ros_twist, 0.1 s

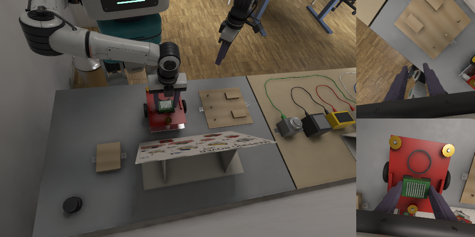R 459 30 120, 0 1 -100, 20 98 1, 63. L 340 331 183, 0 0 -100, 62 -78 0, 38. Base. Camera 813 -123 736, -40 25 -88, 37 93 10

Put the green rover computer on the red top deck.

right_twist: {linear: {x: 0.000, y: 0.000, z: -0.007}, angular: {x: 0.00, y: 0.00, z: 0.00}}
right_gripper: {position: 0.054}
left_twist: {linear: {x: 0.000, y: 0.000, z: 0.000}, angular: {x: 0.00, y: 0.00, z: 0.00}}
left_gripper: {position: 0.038}
cmd_vel: {linear: {x: 0.000, y: 0.000}, angular: {z: 0.00}}
